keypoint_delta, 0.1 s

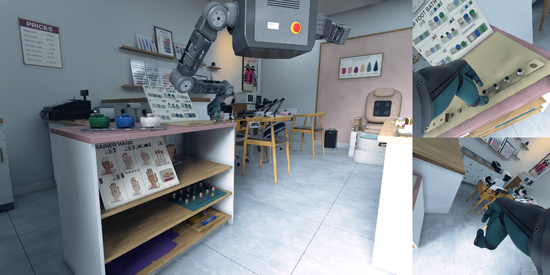R 476 -344 1614, 0 100 1, -24 -1 97, 11, tips 17 29 107, 17 65 108, 7 44 74, -10 40 66. L 54 81 1424, 0 100 -1, 76 0 -65, 17, tips 15 -25 124, 15 -69 126, 6 -44 74, -10 -40 66. Base. Camera 916, 0 15 99, 100 0 0

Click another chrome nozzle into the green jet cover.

R500500500501500495499500504t500499500i500500500m500500500r500500499 L500510500497500503504499497t500500500i500500500m500500500r500500500 B500500500
